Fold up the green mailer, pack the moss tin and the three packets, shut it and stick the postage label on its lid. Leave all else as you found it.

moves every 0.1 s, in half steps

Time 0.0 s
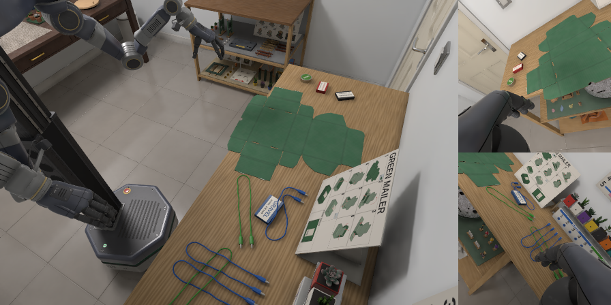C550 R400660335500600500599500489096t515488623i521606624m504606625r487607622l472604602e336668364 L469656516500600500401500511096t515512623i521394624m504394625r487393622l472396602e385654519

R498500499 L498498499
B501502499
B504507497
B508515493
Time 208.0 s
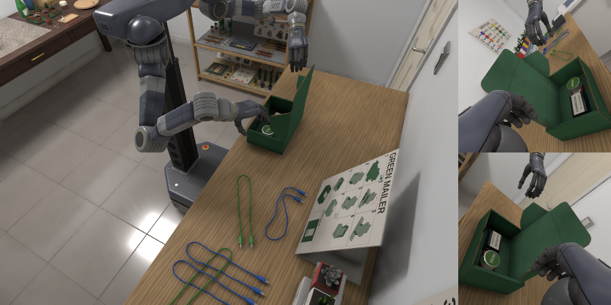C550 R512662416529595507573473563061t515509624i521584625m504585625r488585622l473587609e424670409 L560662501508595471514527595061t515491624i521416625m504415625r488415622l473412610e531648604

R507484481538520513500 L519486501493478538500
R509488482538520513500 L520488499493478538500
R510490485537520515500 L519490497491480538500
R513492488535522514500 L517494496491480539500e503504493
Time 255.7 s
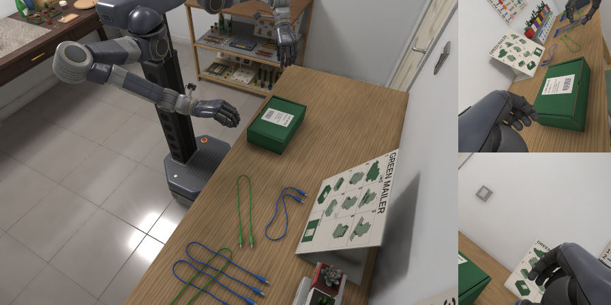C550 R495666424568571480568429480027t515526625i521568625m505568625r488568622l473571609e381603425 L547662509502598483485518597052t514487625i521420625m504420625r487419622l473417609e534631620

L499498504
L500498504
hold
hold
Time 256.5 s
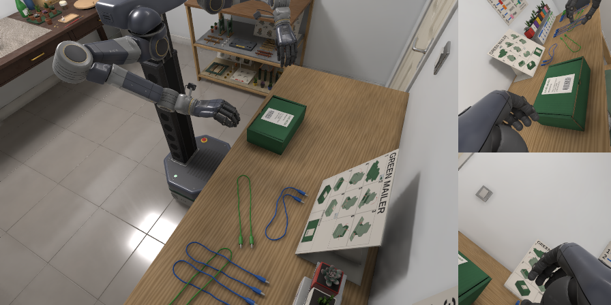C550 R495666424568571480568429480027t515526625i521568625m505568625r488568622l473571609e381603425 L547662510503598483486518597052t514487625i521420625m504420625r487419622l473417609e534631620

hold
hold
hold
hold
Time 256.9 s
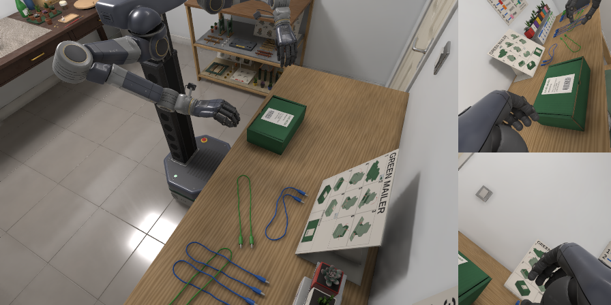C550 R495666424568571480568429480027t515526625i521568625m505568625r488568622l473571609e381603425 L547662510503598483486518597052t514487625i521420625m504420625r487419622l473417609e534631620

done
